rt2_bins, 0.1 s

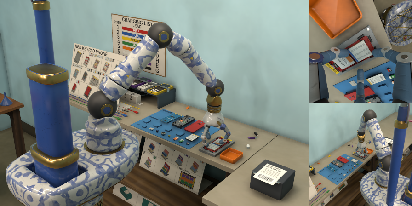R 470 -241 32, 0 -1 -100, -47 89 -1, 59, tips 0 -37 138, 32 19 139, -33 19 139. Base. Camera -786 -1014 838, 69 61 -39, 66 -75 0

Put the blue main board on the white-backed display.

0 132 145 128 128 128 126 149 128 128 128 128 128 128 128 128 128 128 128 128
